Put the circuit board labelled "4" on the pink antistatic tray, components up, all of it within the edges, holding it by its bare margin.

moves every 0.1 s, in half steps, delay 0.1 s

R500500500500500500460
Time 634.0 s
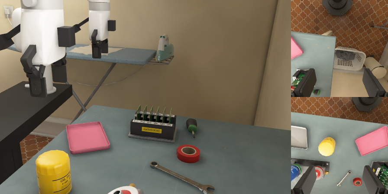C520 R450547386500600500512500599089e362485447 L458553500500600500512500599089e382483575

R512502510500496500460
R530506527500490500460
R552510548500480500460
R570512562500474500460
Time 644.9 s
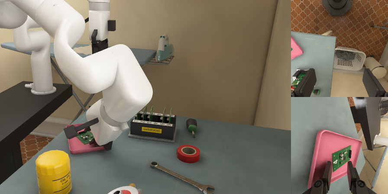C520 R464593422455570556456428554032e407511432 L458553500500600500512500599089e382483575

R501462498500500500540e489484491
R503432495501500498540e483476486
R503416495500500500540e483476486
R502404497500500500540e483478486
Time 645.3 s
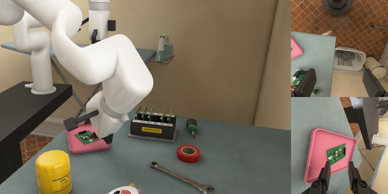C520 R464586422455570556456428554043e405508431 L458553500500600500512500599089e382483575

R502406497500500500528e485482486
R501426496e492490487
R501448498e495494490
R502478501
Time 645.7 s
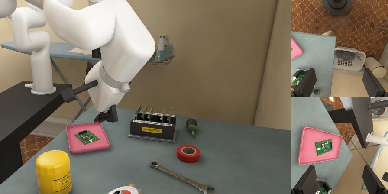C520 R465566421456570556456429555089e401503428 L458553500500600500512500599089e382483575

R501492498
hold
hold
hold
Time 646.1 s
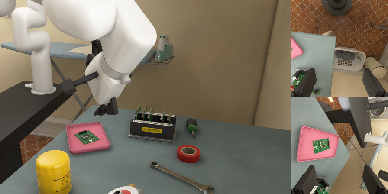C520 R465565421455570556456428554089e401503427 L458553500500600500512500599089e382483575

hold
hold
hold
hold
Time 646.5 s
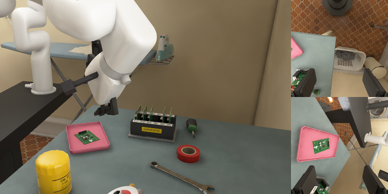C520 R465565421455570556456428554089e402503427 L458553500500600500512500599089e382483575

hold
hold
hold
hold
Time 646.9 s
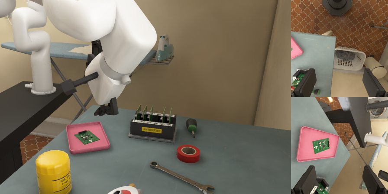C520 R465565421455570556456428554089e402503427 L458553500500600500512500599089e382483575

done
